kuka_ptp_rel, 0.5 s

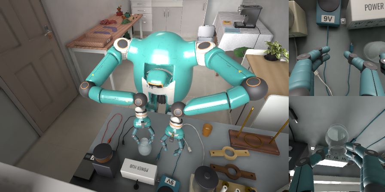R joints 69 37 -72 117 46 -84 -19, 415 -19 93, 37 13 -92, -36 93 -1, 39, tips 0 -28 145, 12 29 146, -12 28 146. L joints 86 55 -94 120 -123 64 -6, 433 128 89, 33 -5 -94, -16 -99 0, 35, tips 0 26 145, 12 -25 146, -12 -25 146. Torso joints 483. Base. Camera 881 147 828, -73 -23 -65, -26 96 -5

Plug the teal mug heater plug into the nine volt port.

R: PTP_REL {A1 -4.44, A2 8.65, A3 -0.62, A4 14.12, A5 -2.71, A6 -2.40, A7 4.22}
R: GRIP(24.4)
R: SET_thumb({thumb_x 0.0, thumb_y -2.1, thumb_z 1.0})
R: SET_index({index_x 0.0, index_y 1.9, index_z 0.9})
R: SET_middle({middle_x 0.0, middle_y 2.0, middle_z 1.0})
L: PTP_REL {A1 0.44, A2 -14.91, A3 0.50, A4 -19.36, A5 18.83, A6 1.98, A7 -10.73}
L: GRIP(35.3)
